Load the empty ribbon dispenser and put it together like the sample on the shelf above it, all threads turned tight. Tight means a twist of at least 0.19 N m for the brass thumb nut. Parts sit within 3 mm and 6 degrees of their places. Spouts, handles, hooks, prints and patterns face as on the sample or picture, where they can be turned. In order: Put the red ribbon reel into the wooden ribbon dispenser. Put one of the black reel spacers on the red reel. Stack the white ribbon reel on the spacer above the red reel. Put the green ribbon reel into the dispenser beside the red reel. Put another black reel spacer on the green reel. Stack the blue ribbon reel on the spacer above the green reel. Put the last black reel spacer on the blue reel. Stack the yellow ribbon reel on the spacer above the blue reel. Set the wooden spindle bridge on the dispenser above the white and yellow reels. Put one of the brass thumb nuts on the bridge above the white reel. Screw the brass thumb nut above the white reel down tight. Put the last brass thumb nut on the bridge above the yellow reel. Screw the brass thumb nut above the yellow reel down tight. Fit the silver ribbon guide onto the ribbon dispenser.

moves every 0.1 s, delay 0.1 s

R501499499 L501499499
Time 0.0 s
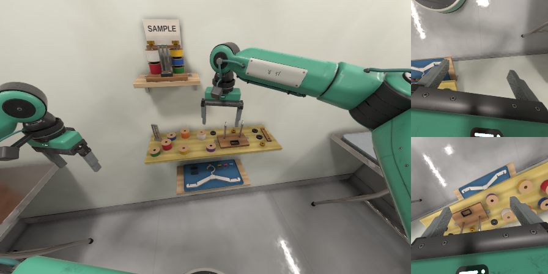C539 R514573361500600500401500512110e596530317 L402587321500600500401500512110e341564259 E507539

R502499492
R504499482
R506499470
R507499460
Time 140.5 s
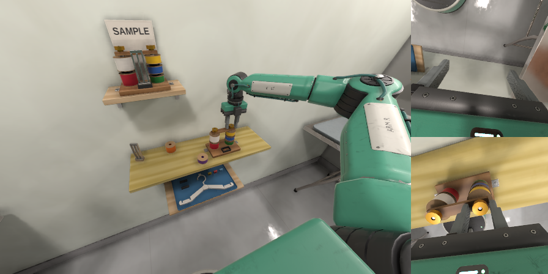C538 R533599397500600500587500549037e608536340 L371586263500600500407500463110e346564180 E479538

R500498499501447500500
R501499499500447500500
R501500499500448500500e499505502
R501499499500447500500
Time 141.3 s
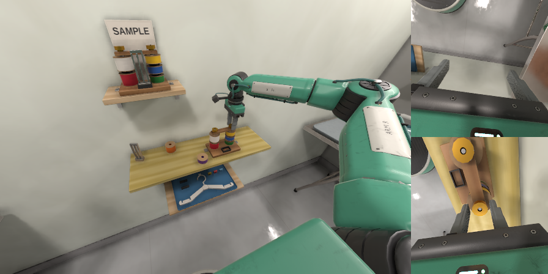C538 R533598397500600500451500587037e609540341 L371586263500600500407500463110e346564180 E479538

R500500499500447500500
R500499499500450500500
R501499499500469500500
hold
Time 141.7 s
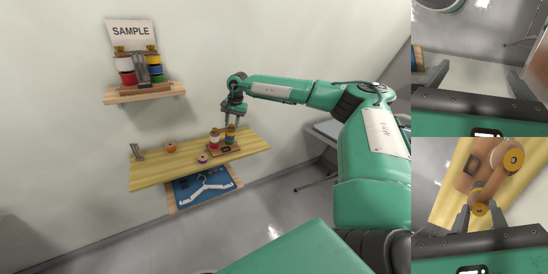C538 R533598397500600500408500539037e609542341 L371586263500600500407500463110e346564180 E479538

hold
hold
R500499499500500500485
hold
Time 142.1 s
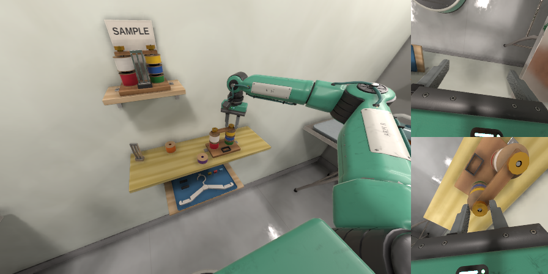C538 R533598397500600500408500538036e609542341 L371586263500600500407500463110e346564180 E479538

hold
hold
R501499499500512500494
R501499499500532500500e499497500
R501499499500546500500
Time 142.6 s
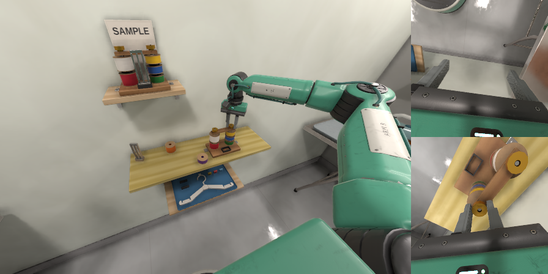C538 R533598397500600500413500550027e609541341 L371586263500600500407500463110e346564180 E479538

R501499499500551500500
R501499499500553500500e498495500
R501499499500552500500
R501499499499552500500
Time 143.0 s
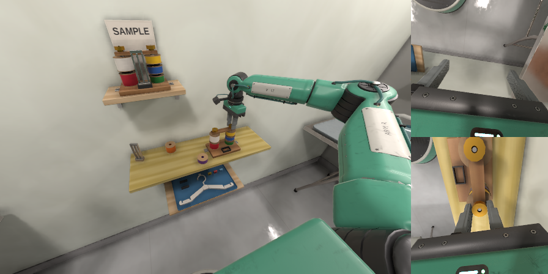C538 R532599397499600500472500596027e608540341 L371587263500600500407500463110e346565180 E479538

R501499498499552500500e497494500
R501499498499552500500
R501499498499552500500
R501499498499553500500
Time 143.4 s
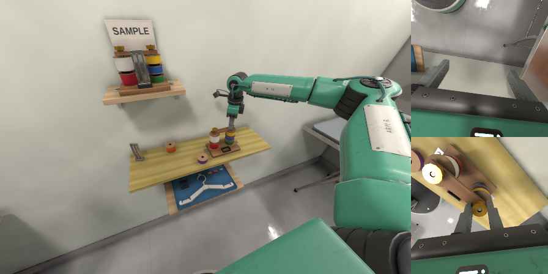C539 R532598397499600501546499589027e608537340 L371587263500600500407500463110e346564179 E479538

R501499497498553500500e496495501
R501499497498552500500
R501499497499552500500
R501499497499553500500e497495500
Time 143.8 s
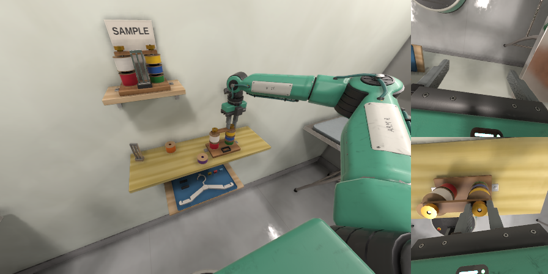C539 R533598397500600501595500530027e608536340 L371586263500600500407500463110e346564179 E479538

R500499497499552501500
R500499497499552501500
R500499497499553500500e496494501
R500499499499541500500
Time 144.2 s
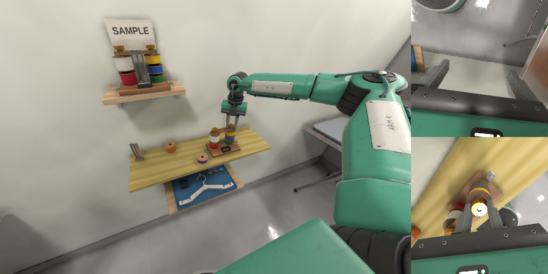C538 R533598397500600500589501455027e607533340 L371586263500600500407500463110e346564180 E479538

R501500500500520500500
R501500499500506500500
hold
hold
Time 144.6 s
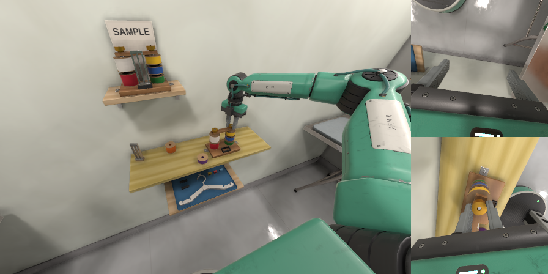C538 R532599397500600500574500433026e607533340 L371587263500600500407500463110e346565180 E479538

R501500499500501500523
hold
hold
hold
R498494495
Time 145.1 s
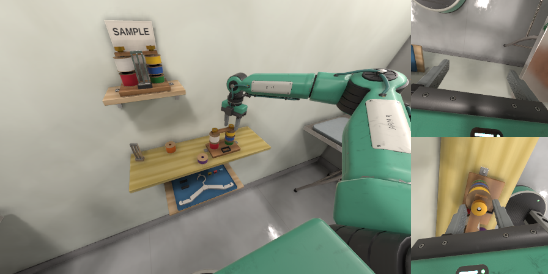C538 R533599397500600500574500433049e607533340 L371587263500600500407500463110e346565180 E479538

R493486488
R482484479503498500500
R469488473507494500500
R459494471510492499500e482485504
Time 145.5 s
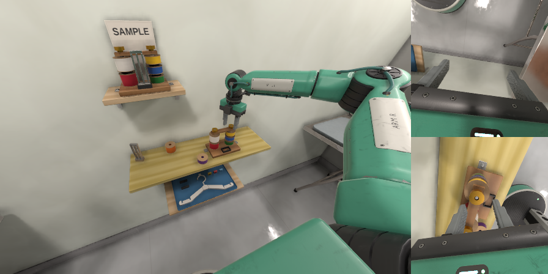C538 R527594391500600503575502434049e606530339 L371587263500600500407500463110e346565180 E479538

R455498473511491499500e475484507
R454500475511491499500e470485509
R453501476511491498500
R453501477511491498500
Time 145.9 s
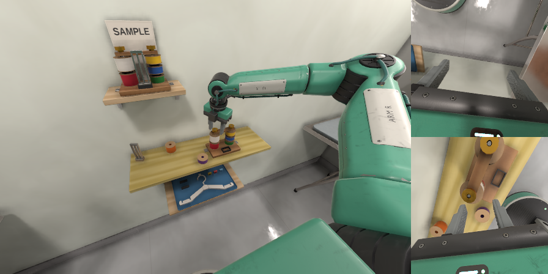C538 R507594380500598520583511446049e593523343 L371587263500600500407500463110e346564180 E479538

R452502478511491498500
R452503478511491497500e450486508
R452503479511491497500e445486505
R451503480511491497500
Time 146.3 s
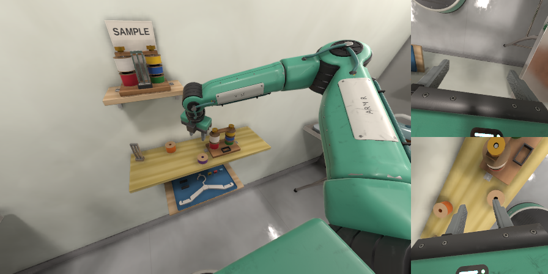C538 R489595371501594534590514458049e579518345 L371587263500600500407500463110e346564180 E479538

R452503481511492496500
R452503482511492496500
R451503483511492496500e437495493
R450503485511492495500e436496489
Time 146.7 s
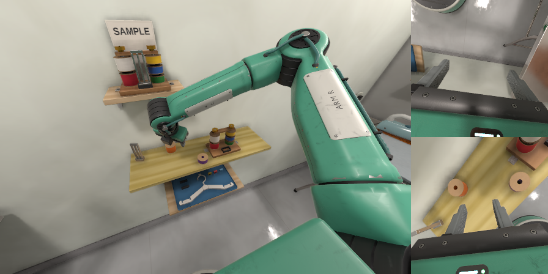C538 R467597363501587549595514472049e553514346 L371587263500600500407500463110e347564180 E479538

R449503486511492495500e436500486
R449504488511492494500e437505483
R449503491511493494500e440508480
R449503495511493494500
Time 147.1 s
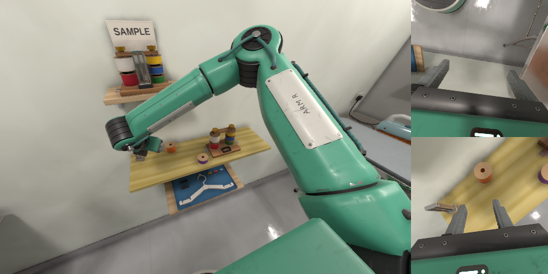C538 R442599357502577564599509487049e520515337 L371587263500600500407500463110e347564180 E479538

R452502501511494494500
R460502508509495495500
R474500513507496497500
R487499513505497498500e489513499
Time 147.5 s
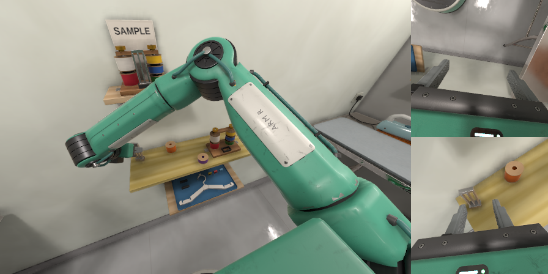C538 R422600358503567575600501496049e503520330 L372587263500600500407500463110e347563180 E479538

R496498507
hold
hold
hold
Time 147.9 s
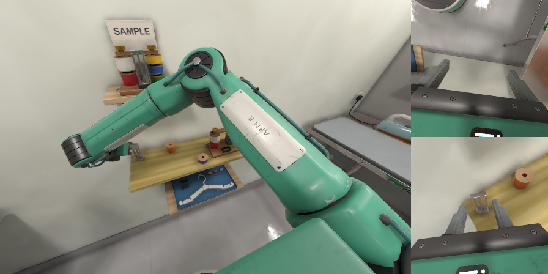C538 R420600360502564577600500497049e502522331 L372587263500600500407500463110e347564180 E479538

R502499500
hold
R503499500
hold
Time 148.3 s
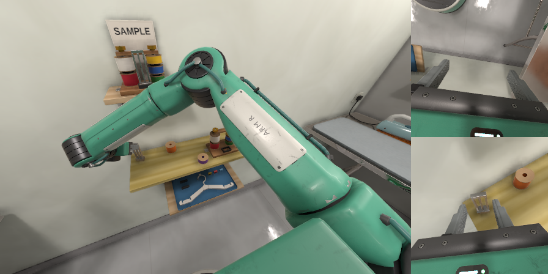C538 R420600360502564577600500498049e502522331 L372587263500600500407500463110e347564180 E479538

hold
hold
R501502506500500500497
R501506513500499500500
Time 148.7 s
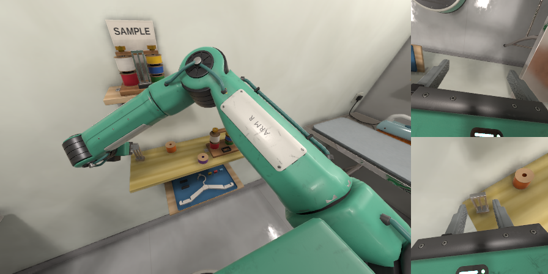C538 R420601361502564577600500498046e502523331 L372587263500600500407500463110e347564180 E479538

R502511518
R502514520e502520511
R502514518e504526514
R502511513
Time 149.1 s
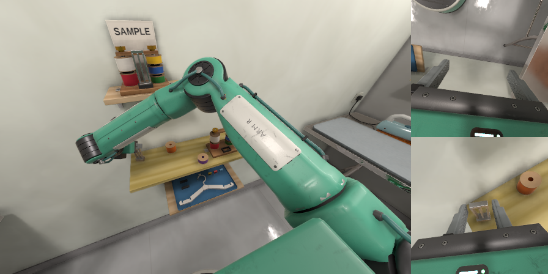C538 R420606369501564577600500498046e503527334 L372587263500600500407500463110e347564180 E479538

R501505506
R501500501
hold
hold
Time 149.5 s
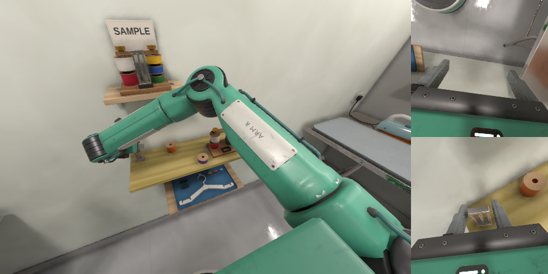C538 R420608371501564577600500498046e504532336 L372587263500600500407500463110e347564180 E479538

hold
hold
hold
R500498499
hold
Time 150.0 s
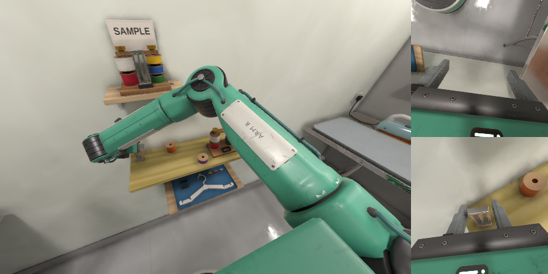C538 R420608371501564577600500498046e504532336 L372587263500600500407500463110e347564180 E479538

hold
R502499499
hold
R502499499500500500482
R501499500
hold
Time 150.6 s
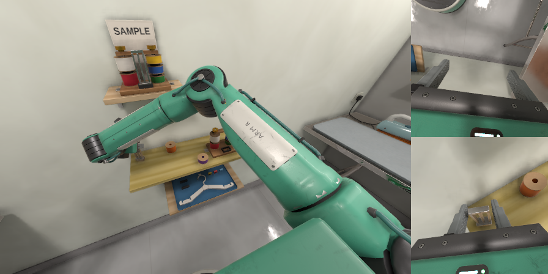C538 R420608371501564577600500498033e504532336 L372587263500600500407500463110e347564180 E479538

hold
R506494499500500501493
R513484499500500501504
R527479499500499500500
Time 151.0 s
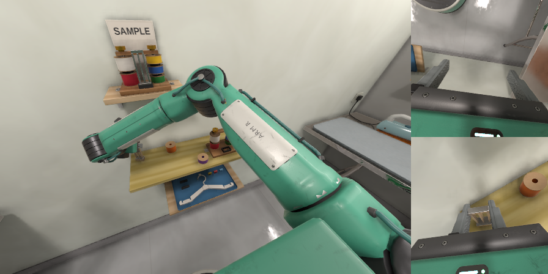C538 R421607371501564577600500498033e505531337 L372587263500600500407500463110e347564180 E479538

R541482498500497500500
R551486499500495500500
R555490500499495500500
R556492499499495500500e552482510
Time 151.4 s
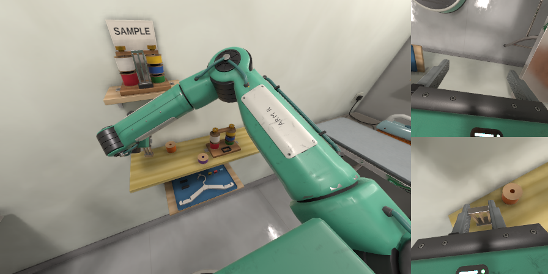C538 R436600371497564577600501503033e520522341 L372587263500600500407500463110e347564180 E479538

R556494499499494500500e552483507
R554494498500494499500
R555495499500495499500
R555497499500495500500e556494501
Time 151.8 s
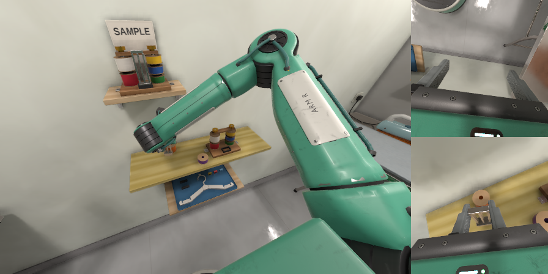C538 R461597371490565576599500513033e550514345 L371587263500600500407500463110e347564180 E479538

R555497499499495500500e559495497
R555497498499495500500
R555497498500494500500e571516497
R555498499500494500500e578530496
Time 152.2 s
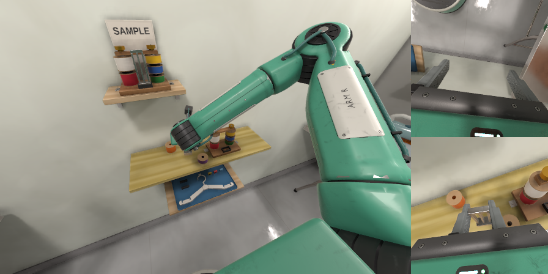C538 R485596371484565574598500521033e578515344 L371586263500600500407500463110e347564180 E479538

R555500499500495500500e579536490
R554500499501495500500e578539482
R554499499501494500500e578545472
R554500499500494500500e576545462
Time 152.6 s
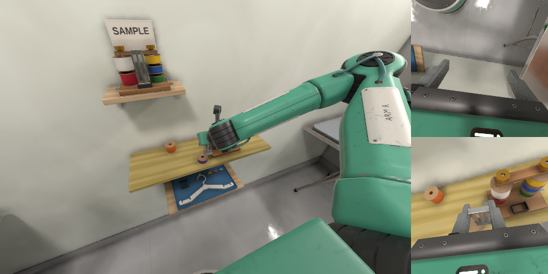C538 R508596371478565573596500529033e613532336 L371587263500600500407500463110e346564180 E479538

R551502499500495501500e566545456
R543504499501496501500e552542458
R532505499501497500500
R519504500
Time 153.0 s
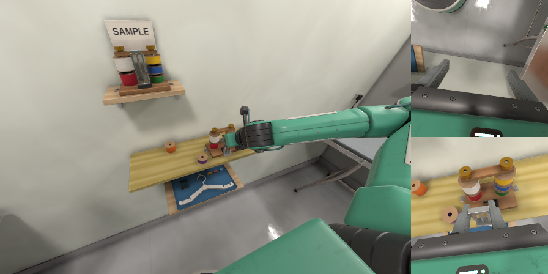C538 R527597371472564571593500536033e636549318 L371586264500600500407500463110e346564180 E479538

R507501500
R501499499500500500500
R500499499
R501499499
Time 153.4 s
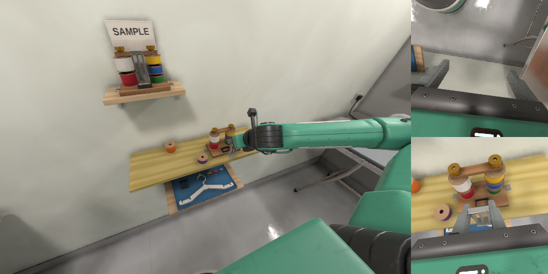C538 R531598371472564571593500537033e638550316 L371587264500600500407500463110e346564180 E479538

R499500506
R493500519
R489501528
R490502527e486490516
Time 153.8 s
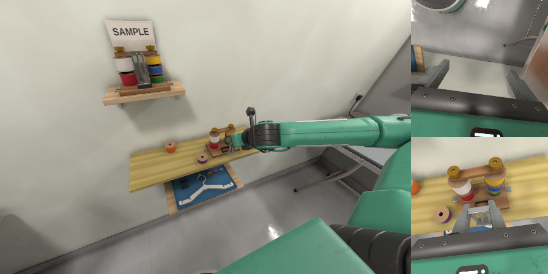C538 R529598375472564571593500537033e636549319 L371586264500600500407500463110e346564180 E479538

R493501520
R496498512
R498500507
R499502503
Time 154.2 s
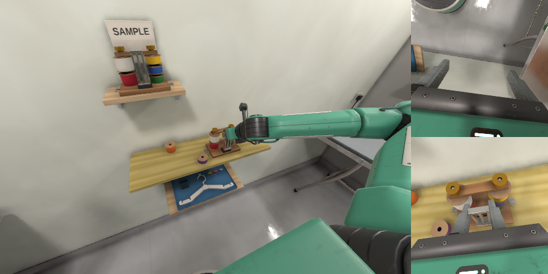C538 R526599385472564571593500537033e631546324 L371587263500600500407500463110e346564180 E479538

R500503501
R500502500
R501503499
R501504499
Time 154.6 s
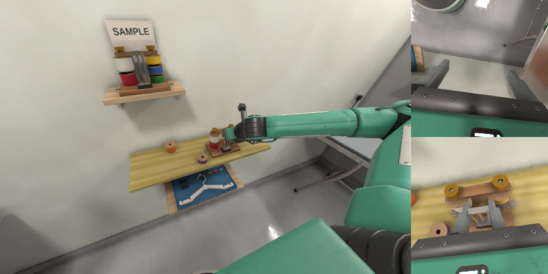C538 R525601385472564571593500537033e630547325 L371587263500600500407500463110e346564180 E479538

R501506499
R500508499
R500506499500499500500
R501503499
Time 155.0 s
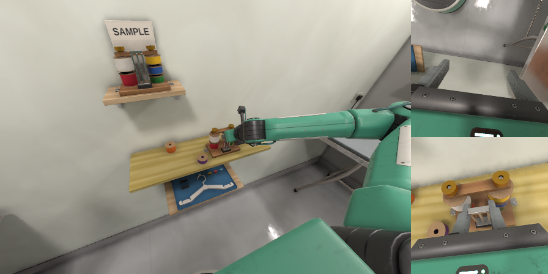C538 R525604385472564571593500537033e630548325 L371587263500600500407500463110e346564180 E479538

hold
hold
hold
R501501499500500500516
hold
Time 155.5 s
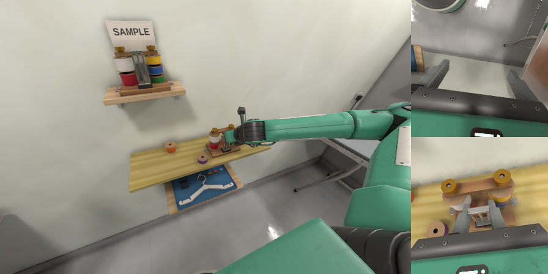C538 R525604385471564571593500538033e630548325 L371587264500600500407500463110e346564180 E479538

R501501500
hold
R502495495
R505487488
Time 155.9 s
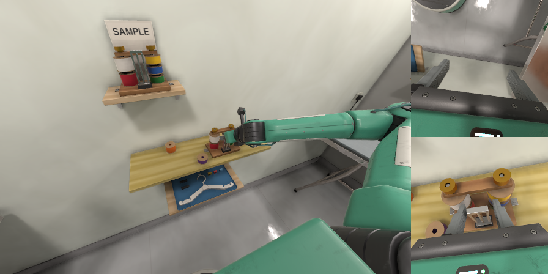C538 R525605385471564571593500538049e630548325 L371587263500600500407500463110e346564180 E479538

R509479479
R513474470e515500480
R514471466e518500477
R513471468
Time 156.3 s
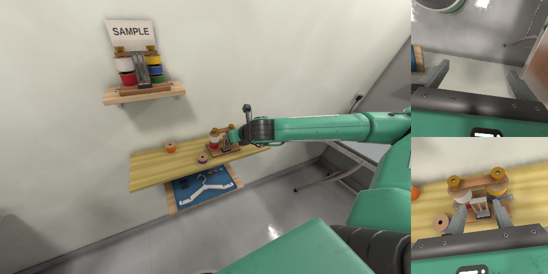C538 R529597377471564571593500538049e636549319 L371587263500600500407500463110e346564180 E479538

R511476474
R508483481
R505490488499500500500
hold
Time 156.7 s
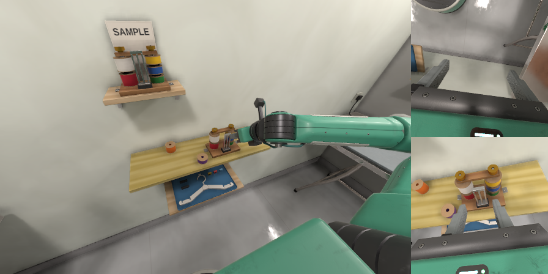C538 R533587366471564571593500538049e641551311 L371587264500600500407500463110e346564180 E479538

hold
hold
hold
R501499499
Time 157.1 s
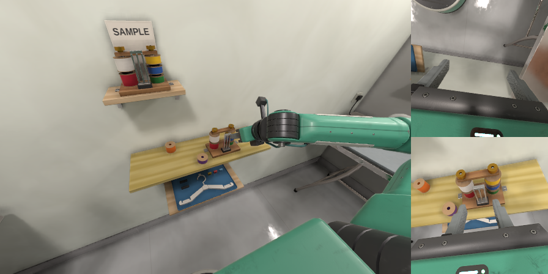C538 R534586365471565571593500538049e642551310 L371587264500600500407500463110e346564180 E479538

hold
hold
hold
hold
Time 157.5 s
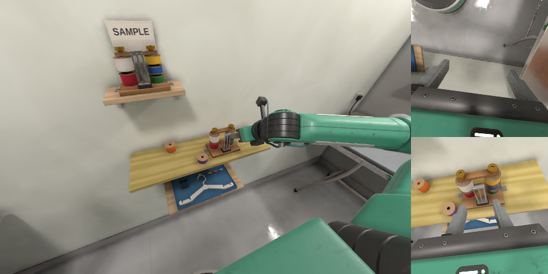C538 R534586365471565571593500538049e642551310 L371587264500600500407500463110e346564180 E479538

hold
hold
hold
hold
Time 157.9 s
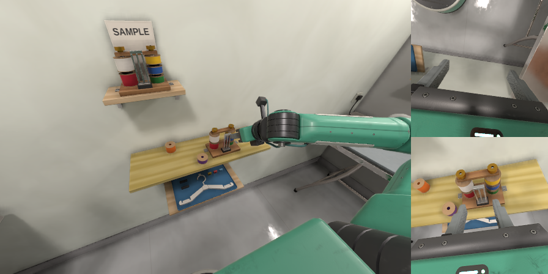C538 R534586365471565571593500538049e642551310 L371587264500600500407500463110e346564180 E479538

done
